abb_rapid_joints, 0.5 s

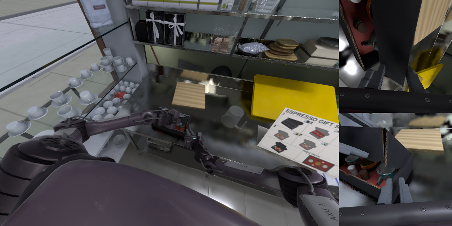R joints 54 19 -123 77 37 -30 -105, 526 57 932, 76 51 -40, 55 -83 -2, 13. L joints 25 51 -55 104 -19 -29 -8, 544 127 1005, 63 -38 -67, 72 -2 69, 42. Torso joints 922. Base. Head 23 52. Camera 122 30 1626, 57 24 -79, 39 -92 0
T_ROB_R: MoveAbsJ [53.5,18.8,-122.6,77.0,37.0,-29.5,-104.8], vmax, fine, tool0;
T_ROB_R: g_MoveTo 13.3;
T_ROB_L: MoveAbsJ [24.8,50.7,-54.7,104.1,-19.4,-28.7,-8.3], vmax, fine, tool0;
T_ROB_L: g_MoveTo 42.1;
Set_torso [921.5];
Set_base [0.0,0.0,0.0];
Set_head [23.1,52.0];

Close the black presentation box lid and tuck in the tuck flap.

T_ROB_R: MoveAbsJ [53.4,18.6,-122.6,76.5,35.7,-29.9,-104.6], vmax, fine, tool0;
T_ROB_L: MoveAbsJ [23.8,51.1,-55.7,102.3,-18.2,-24.8,-11.2], vmax, fine, tool0;
T_ROB_L: g_MoveTo 41.4;
Set_base [-0.1,0.1,0.0];
Set_head [22.9,52.0];
